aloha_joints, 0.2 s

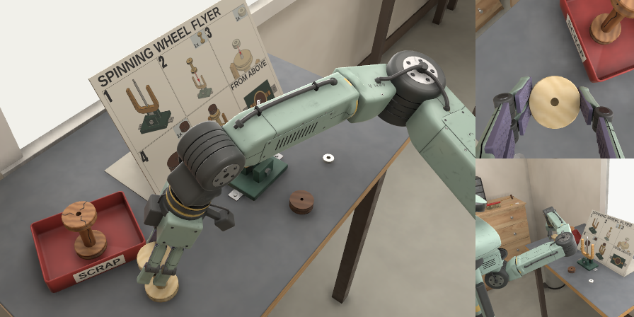R joints 33 105 -82 102 93 -73 32, 765 234 94, 32 27 -91, 65 -76 0, 56. Torso joints 615. Base. Camera 409 510 763, 40 -58 -72, -83 -56 -1
[0.577, 1.827, -1.431, 1.781, 1.627, -1.276, 0.555, 0.46, 0.615, 0.000, 0.000, 0.000]

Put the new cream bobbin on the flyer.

[0.575, 1.837, -1.412, 1.770, 1.642, -1.293, 0.549, 0.39, 0.615, 0.000, 0.000, 0.000]
